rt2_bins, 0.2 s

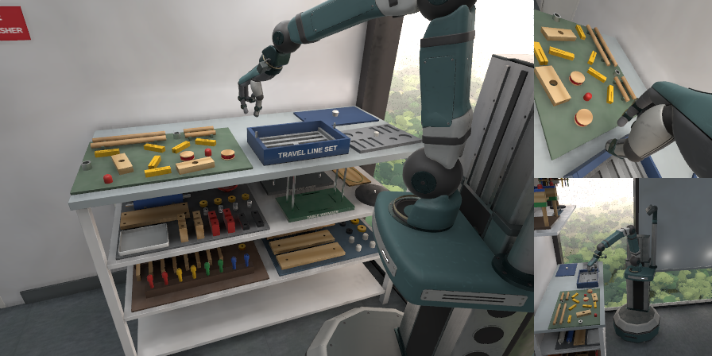R 483 -289 168, 1 1 -100, 80 -60 0, 14, tips 15 26 125, 15 67 125, 6 44 74. Base. Camera 367 635 460, 6 -87 -49, -100 -8 1

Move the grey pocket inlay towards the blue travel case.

0 104 98 127 127 129 109 219 128 128 128 128 128 128 128 128 128 128 128 128
